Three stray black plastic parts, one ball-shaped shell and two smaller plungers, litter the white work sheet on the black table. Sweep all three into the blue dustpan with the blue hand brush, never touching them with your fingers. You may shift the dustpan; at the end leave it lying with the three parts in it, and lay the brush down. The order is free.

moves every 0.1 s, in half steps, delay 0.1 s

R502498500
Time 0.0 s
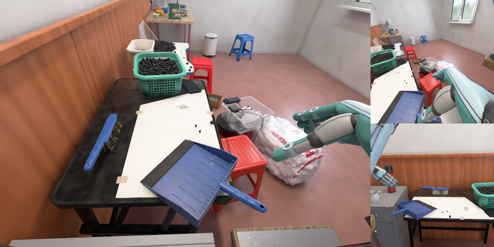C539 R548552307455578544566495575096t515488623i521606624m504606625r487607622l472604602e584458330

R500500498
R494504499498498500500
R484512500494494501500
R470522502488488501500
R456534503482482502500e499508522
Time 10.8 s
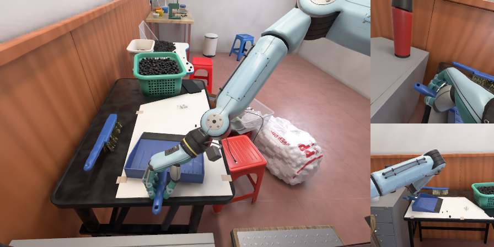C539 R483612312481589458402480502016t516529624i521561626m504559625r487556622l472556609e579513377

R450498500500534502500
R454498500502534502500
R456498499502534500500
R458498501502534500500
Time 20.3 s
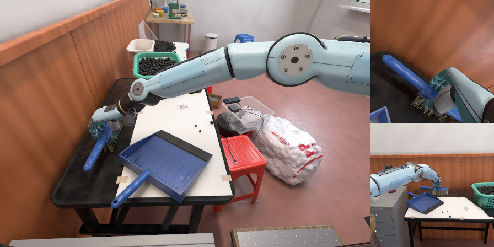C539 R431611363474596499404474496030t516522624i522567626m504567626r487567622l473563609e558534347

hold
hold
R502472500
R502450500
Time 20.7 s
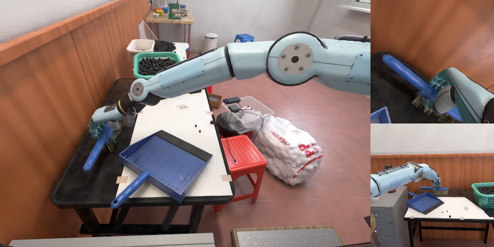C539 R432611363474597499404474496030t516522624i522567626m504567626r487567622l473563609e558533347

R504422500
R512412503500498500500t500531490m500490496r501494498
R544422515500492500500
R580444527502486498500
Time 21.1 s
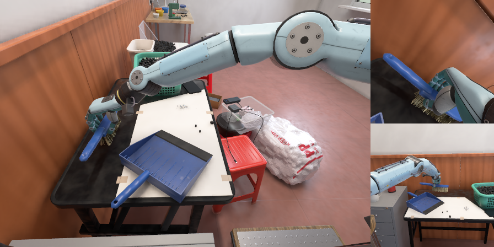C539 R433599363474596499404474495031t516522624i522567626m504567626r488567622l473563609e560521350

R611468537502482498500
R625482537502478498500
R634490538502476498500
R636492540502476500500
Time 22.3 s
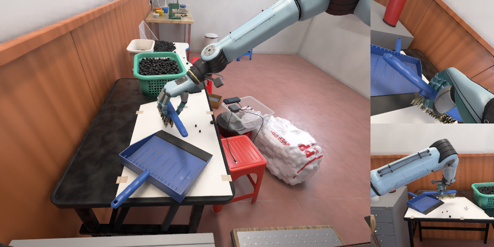C539 R495596384478597493411477460030t516522624i522567626m504567625r488567622l473563609e609500396

R636498544502476498500
R636498542502476498500
R636500542502476498500
R636500542502476498500
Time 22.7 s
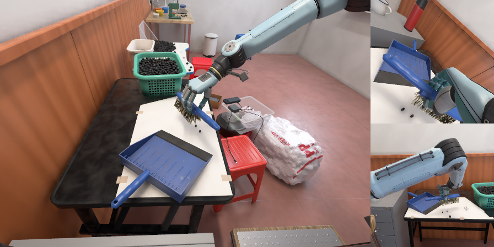C539 R516596391480598492417479448031t516522624i522567626m504567625r487567622l473563609e626499403

R636500544502476496500
R634500542502476496500
R619506538502480498500e578494511
R598510531500484498500
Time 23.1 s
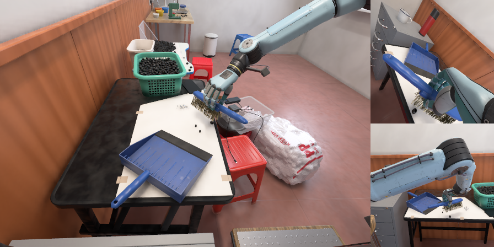C539 R538597398482598490424480438031t516522624i522567626m504567625r487567622l473563609e642498406

R573512521500488498500
R552510514500490498500
R531506508
hold
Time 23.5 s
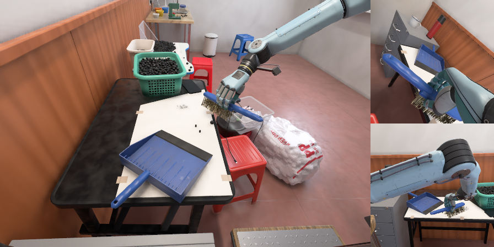C539 R548599401484598489428481433031t516522624i522567626m504567625r487567622l473563609e648498407

hold
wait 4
Rt499531490r501494498
R498498498
hold
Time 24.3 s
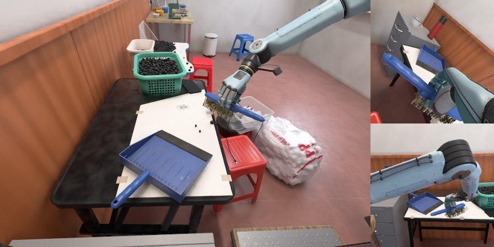C539 R548599401484598489428481433031t516521624i522567626m504567625r488567622l473563609e648498407

hold
hold
hold
R499514494506502497500
R495534493511502493500
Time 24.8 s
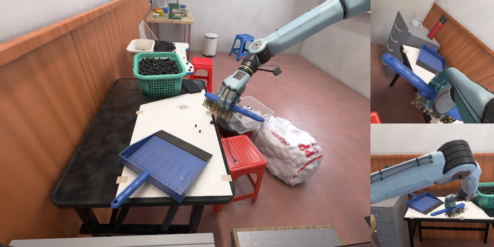C539 R548600401484598489428481433031t516521624i522567626m504567625r488567622l473563609e648499407

R493550489515504490500
R488556487517504488500
R477546477513504490500
R461530464509502493500
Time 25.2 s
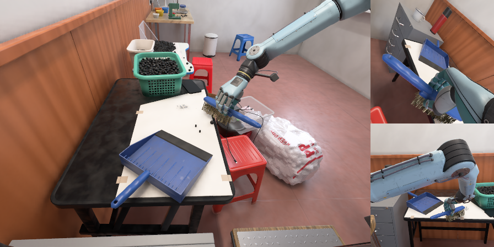C539 R547608400489599497426490434031t516521624i522567626m504567625r488567622l473563609e640498406

R448514454
R441504449504500500500
R439498445
R437496445
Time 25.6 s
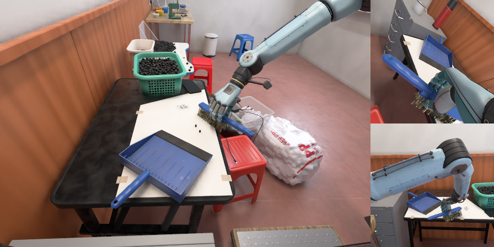C539 R539611393491600499425493434031t516521624i522567626m504567625r488567622l473563609e631498404

R437496445
R437496445
R437496445
R437496445
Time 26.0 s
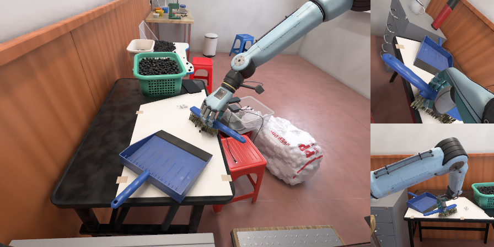C539 R529611385491600500425493434031t516521624i522567626m504567625r488567622l473563609e622499401

R437498443
R439498445
R443498448500494502500
R450496454500488502500
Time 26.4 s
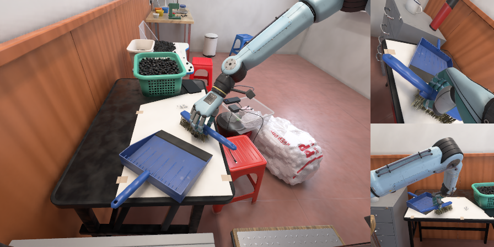C539 R518611376491600500426493434031t516521624i522567626m504567625r488567622l473563609e612499397

R459496459500480502500
R465496462500478500500
R469494463500478500500
R469492461502480500500e457504477
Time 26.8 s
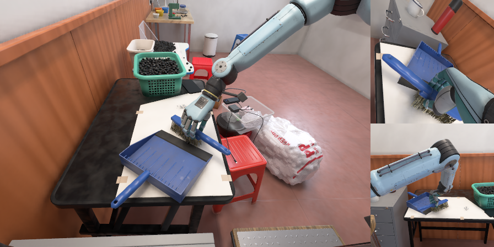C539 R512611369491600499433493426031t516521624i522567626m504567625r488567622l473563609e605502395

R467490456502482502500e457502475
R464490452500484502500
R464494448500484500500
R464496448500484500500
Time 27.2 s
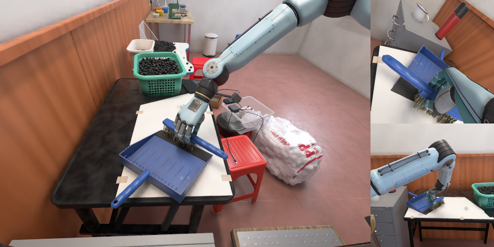C539 R506610363491600498440493420031t516521624i522567626m504567625r488567622l473563609e599502391

R465498444500486500500
R465498446500488500500
R468500447
R470498453
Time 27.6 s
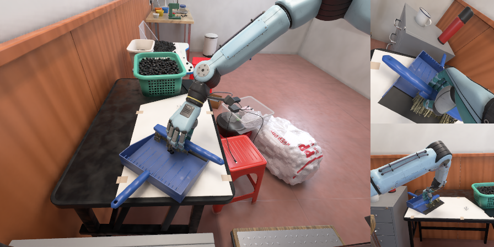C539 R500610354492600498447494416031t516521624i522567626m504567625r488567622l473563609e592504386

R475498459
R480498464500498502500
R482498468
R485494476498500502500
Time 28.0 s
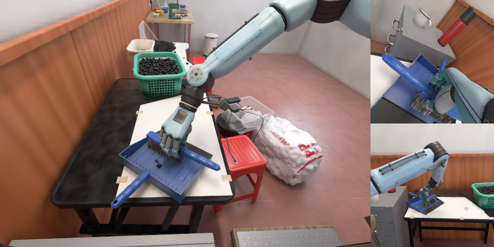C539 R496610348492600497448493415031t516521624i522567626m504567625r488567622l473563609e588504383

R495476489495500505500
R505458507489502509500
R515450544487512512500
R526454582487522510500
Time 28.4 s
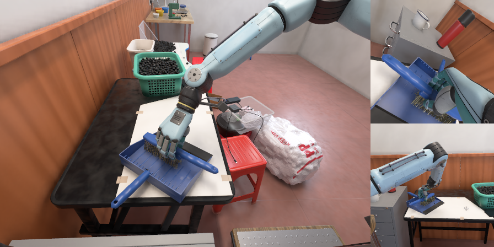C539 R495607346489599494448489416031t516521624i522567626m504567625r488567622l473563609e591504386

R532468613491532507500
R534482631495540505500
R535492639498544502500
R535496643500546500500
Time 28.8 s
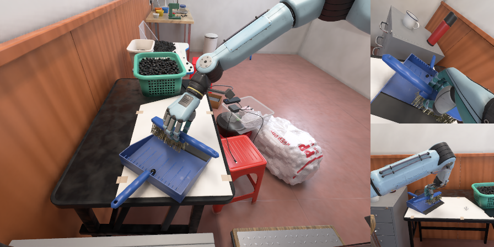C539 R499602364484598491434483427031t516521624i522567626m504567625r488567622l473563609e604504395

R535498645500546500500
R533498645500546500500e553494526
R533500645500546502500
R533498645502546500500
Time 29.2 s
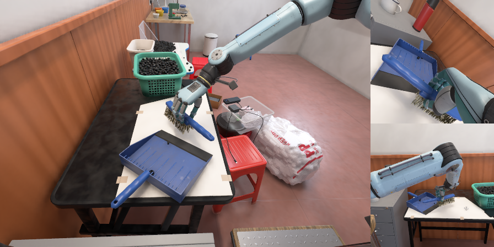C539 R504603387483598495418483446031t516521624i522567626m504567625r488567622l473563609e614503400

R535500643502544500500
R532498635502542500500
R528498614500536500500
R523498590502528502500
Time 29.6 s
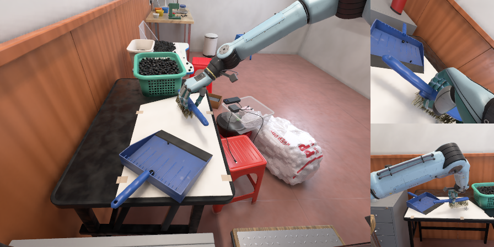C539 R510603410482598499407483467031t516521624i522567626m504567625r488567622l473563609e620504403

R512496553502518502500
R507496527
hold
hold
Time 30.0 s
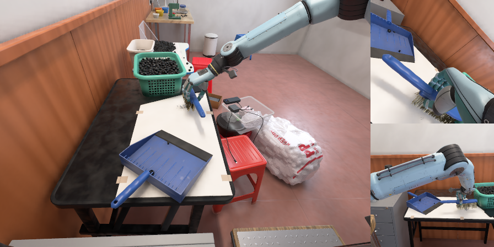C539 R512603420481598502404482477031t516521624i522567626m504567625r488567622l473563609e622504403

hold
hold
R499496474500490498500
R498496448500482498500
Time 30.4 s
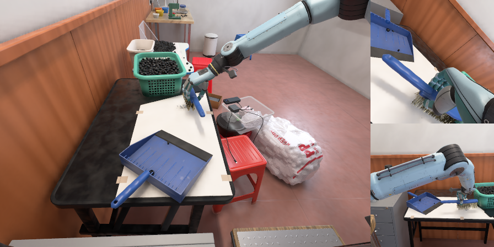C539 R512603419482598502404482476031t516521624i522567626m504567625r488567622l473563609e622504403

R494496412502468498500
R493496388502460498500
R491496370502452498500
R492496362500450498500t498531490i498483495m501489496e468494486
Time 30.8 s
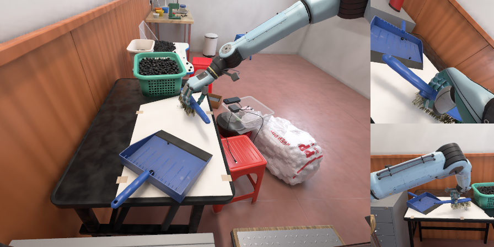C539 R510603404483599499411484458031t516521624i522567626m504567625r488567622l473563609e619503402

R491496358500448498500e464494482
R491496358500448498500e457494479
R491496356500448498500e453498477
R492500362500450498500e444498472
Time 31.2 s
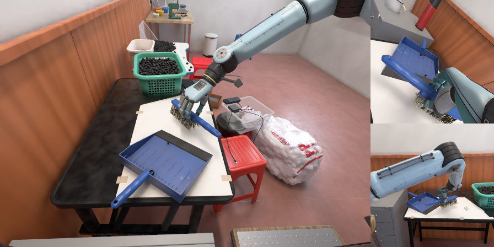C539 R509603381485599494426485434031t515521624i520566626m505567625r488567622l473563609e613502399

R490516384505460493500
R487532409511472489500
R482536434513480488500
R475530447513486490500
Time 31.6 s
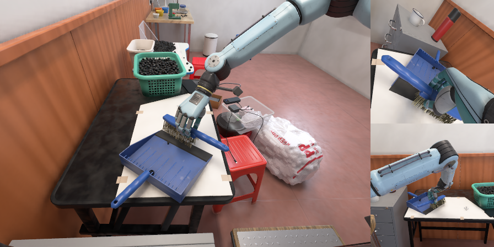C539 R507608365491600495440491421031t514521624i520566626m505567625r488567622l473563609e602502393

R470518451509486495500t500532490i500484495
R468506449506488497500
R468502447502488500500
R467500445500488500500
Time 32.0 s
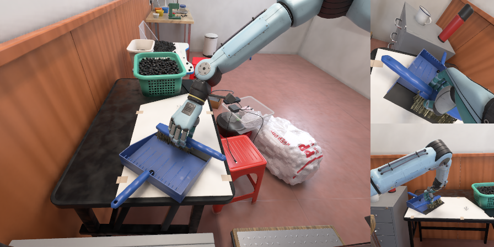C539 R502610357494600499445496416031t514521624i521566626m505567625r488567622l473563609e593502387

R468500449
R470498453
R475500461
R480498464
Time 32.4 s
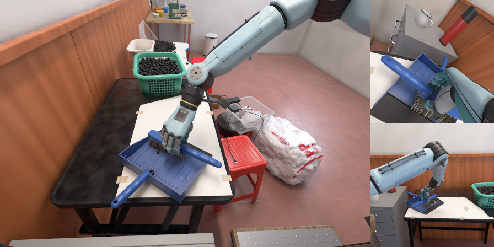C539 R497610350494600498448496414031t514521624i521566626m505567625r488567622l473563609e588504383

R482498470
R487494473498500502500
R495476489493500505500t501532490m500490496
R505456509487502510500
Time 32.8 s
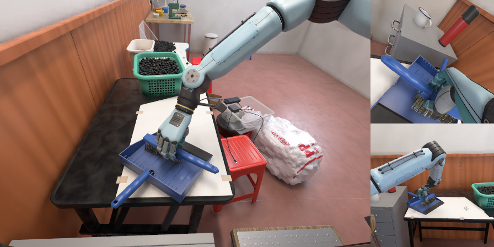C539 R495610345494600497448494415031t515521624i521566626m505567625r488567622l473563609e586504381

R516448548485512512500
R526454583487522510500
R532468615493534507500
R534482631497540504500
